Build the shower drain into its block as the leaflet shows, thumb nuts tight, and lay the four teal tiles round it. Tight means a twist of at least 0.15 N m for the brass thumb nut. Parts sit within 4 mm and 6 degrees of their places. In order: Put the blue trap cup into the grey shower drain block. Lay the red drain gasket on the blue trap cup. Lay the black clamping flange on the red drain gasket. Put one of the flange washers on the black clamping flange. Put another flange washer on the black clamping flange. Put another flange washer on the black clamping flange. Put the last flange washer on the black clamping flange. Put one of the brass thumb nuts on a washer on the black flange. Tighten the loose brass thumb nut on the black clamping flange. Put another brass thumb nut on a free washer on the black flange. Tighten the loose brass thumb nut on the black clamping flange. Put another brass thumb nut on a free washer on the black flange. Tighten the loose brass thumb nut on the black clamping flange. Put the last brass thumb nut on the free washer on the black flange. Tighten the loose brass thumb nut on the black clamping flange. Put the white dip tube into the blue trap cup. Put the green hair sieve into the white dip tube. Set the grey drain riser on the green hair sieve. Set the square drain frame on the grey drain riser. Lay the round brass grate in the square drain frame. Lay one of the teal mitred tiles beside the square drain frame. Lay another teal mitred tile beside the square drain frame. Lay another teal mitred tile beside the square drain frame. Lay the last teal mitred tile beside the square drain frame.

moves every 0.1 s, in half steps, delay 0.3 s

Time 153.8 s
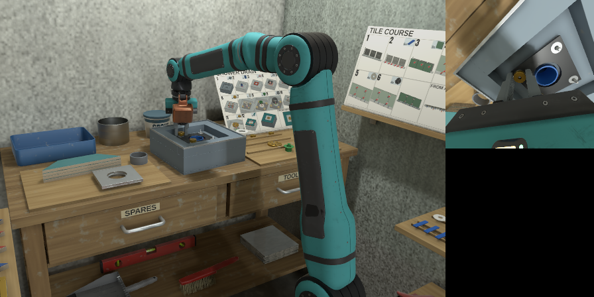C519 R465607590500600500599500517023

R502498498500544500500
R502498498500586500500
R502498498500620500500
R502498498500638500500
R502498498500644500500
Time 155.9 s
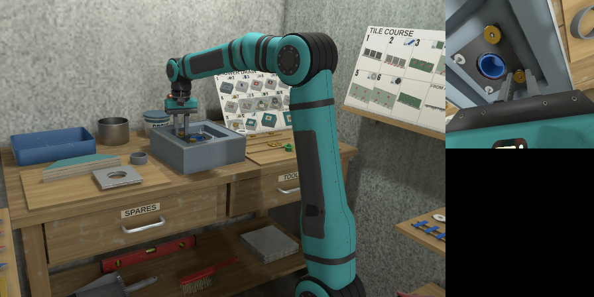C519 R465607589500600500401500487023

R502498499500648500500
R503498501500648500500
R503498500500648500500
R502498501500646500500
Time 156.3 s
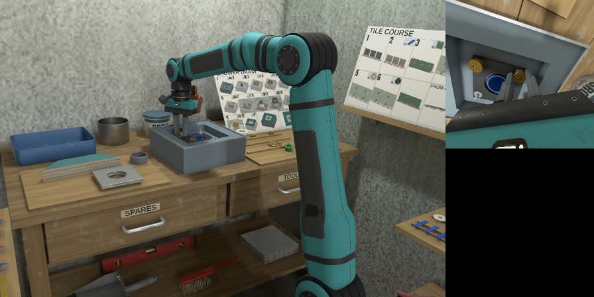C519 R465607589500600500415500552023

R502498501500646500500
R502498500500646500500
R502498500500640500500
R502498500500604500500
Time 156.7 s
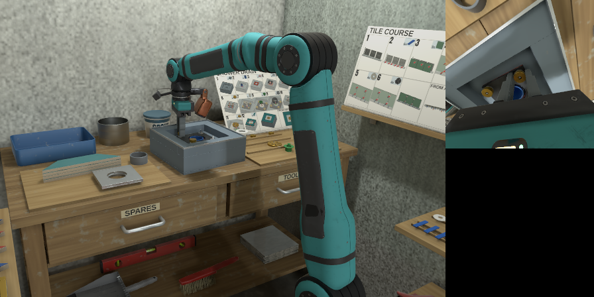C519 R465607589500600500487500599023

hold
hold
hold
hold
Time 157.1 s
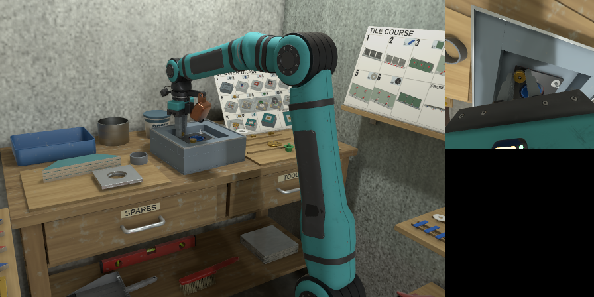C519 R465607590500600500549500587023

hold
R502498499500500500515
R502498499500500500507
hold
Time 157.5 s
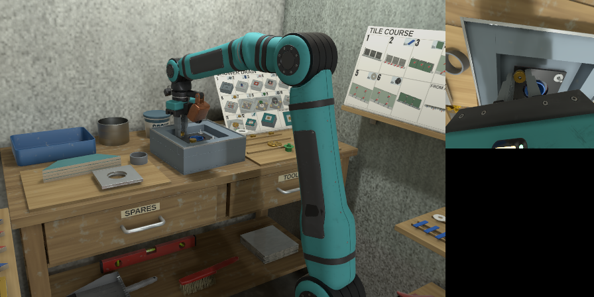C519 R465607590500600500558500582023

hold
R502498499500494500500
R502498499500456500500
R502498499500414500500
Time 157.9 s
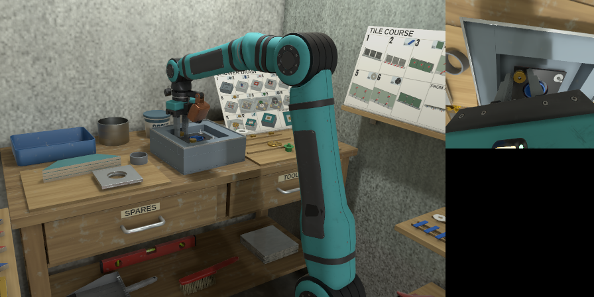C519 R465608590500600500558500582030

R502498499500378500500
R502496499500362500500
R501496498502356499500
R502496498502354500500
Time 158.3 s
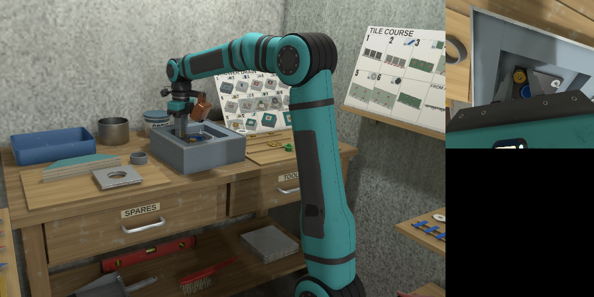C519 R465608590500600500527500596030

R502498498502354500500
R503498499500354500500
R501498498500354500500
R501498498500354500500
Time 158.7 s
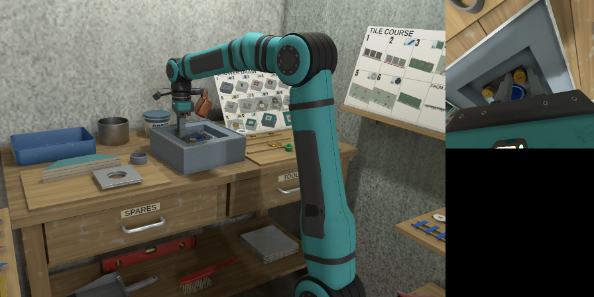C519 R465607590500600500452500588030

R502498499500354500500
R502498499500354500500
R502496499500354500500
R502496500500354500500
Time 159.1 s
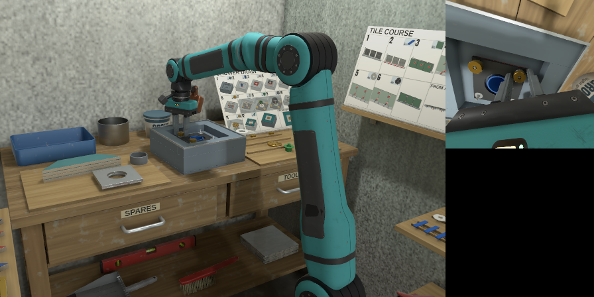C519 R465608590500600500404500528030

R500496498500354502500
R501498498499354502500
R501498498500354500500
R503498500500354500500
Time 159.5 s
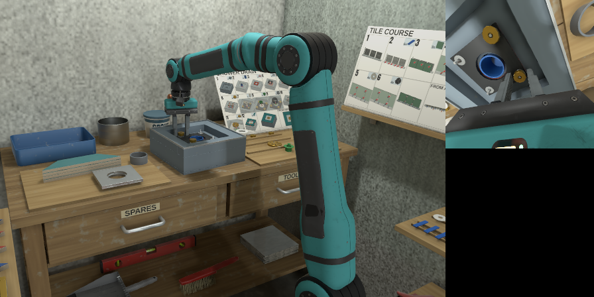C519 R465607590500600500412501452030

R502498499500352500500
R502498499500352500500
R502498499500354500500
R502496500500354500500
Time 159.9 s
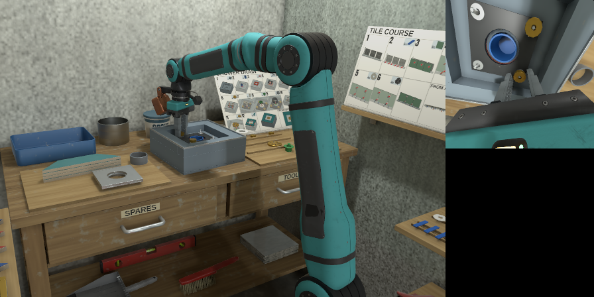C519 R465608590500600500471500404030

R502496500500354500500
R501496498500354500500
R501498498500354500500
R501498498498354499500
